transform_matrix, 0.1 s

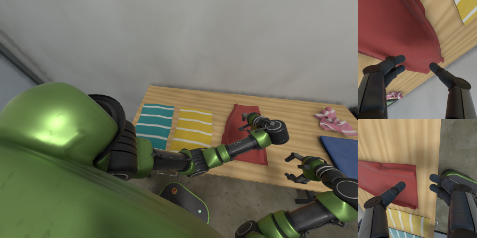R 507 -313 962, 24 10 -97, -87 -43 -26, 49, tips 0 -34 146, 12 33 147, -12 33 147. L 630 -75 972, 45 3 -89, 50 82 28, 49, tips 0 34 146, 12 -33 147, -12 -33 147. Base. Head 34 54. Camera 94 39 1559, 48 33 -81, 57 -82 0
right matrix: 0.438 -0.867 0.238 0.507 -0.899 -0.427 0.097 -0.313 0.018 -0.257 -0.966 0.962; gripper: 0.049; thumb: 0.000 -0.034 0.146; index: 0.012 0.033 0.147; middle: -0.012 0.033 0.147
left matrix: -0.739 0.498 0.454 0.630 0.572 0.820 0.032 -0.075 -0.356 0.283 -0.891 0.972; gripper: 0.049; thumb: 0.000 0.034 0.146; index: 0.012 -0.033 0.147; middle: -0.012 -0.033 0.147
base: 0.000 0.000 0.000
head: 0.601 0.949

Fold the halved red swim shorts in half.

right matrix: 0.438 -0.867 0.239 0.507 -0.899 -0.427 0.097 -0.313 0.018 -0.257 -0.966 0.962; gripper: 0.050
left matrix: -0.723 0.518 0.458 0.630 0.588 0.808 0.015 -0.093 -0.363 0.280 -0.889 0.971; gripper: 0.050
base: -0.002 0.000 0.018
